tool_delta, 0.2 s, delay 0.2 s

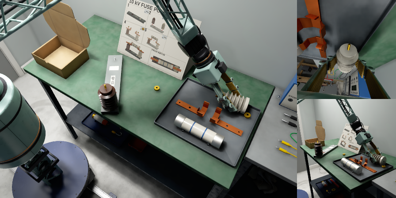R 362 865 640, 61 73 -30, 44 0 90, 77. Base. Camera 918, -2 80 60, 100 3 0

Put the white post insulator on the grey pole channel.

R513503420506504474483 B500500500
